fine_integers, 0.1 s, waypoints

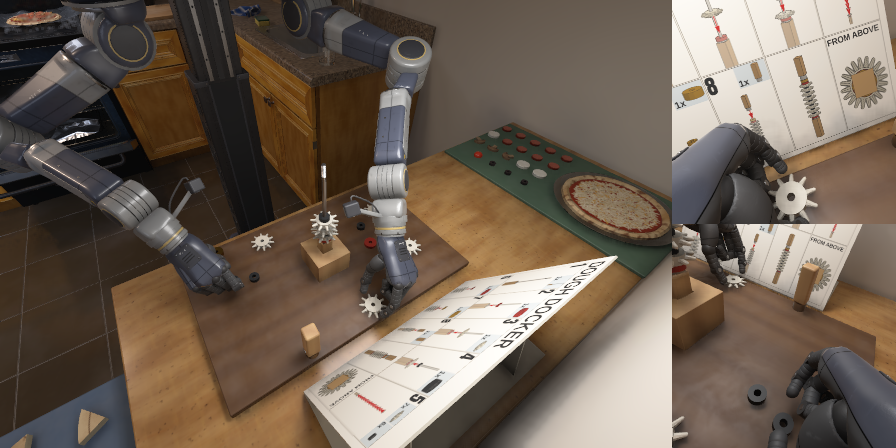R 459 -200 37, -5 40 -91, 99 13 0, 20, tips 17 22 106, 17 71 108, 6 44 74, -10 40 66, -22 39 60. L 668 16 42, 0 -41 -91, -100 0 0, 31, tips 15 -15 125, 15 -78 126, 6 -44 74, -10 -40 66, -21 -39 59. Base. Camera 878 -225 584, -57 39 -72, 55 84 2
45868,-20032,3666,-18478,-21057,-3916,2005,1710,2233,10615,1683,7120,10754,627,4355,7416,-986,4026,6599,-2163,3913,5970,66830,1564,4205,19956,-19867,4225,3096,1526,-1497,12474,1503,-7823,12567,644,-4363,7407,-962,-3985,6622,-2091,-3908,5925,0,0,0

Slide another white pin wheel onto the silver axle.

45880,-20083,3683,-18510,-21017,-3912,2003,1625,2165,10607,1679,7059,10673,634,4326,7336,-999,4070,6516,-2117,3864,6002,66848,1613,3061,19969,-19863,4230,3093,1541,-1487,12475,1506,-7829,12565,643,-4358,7411,-965,-3986,6636,-2062,-3910,5927,-10,7,1
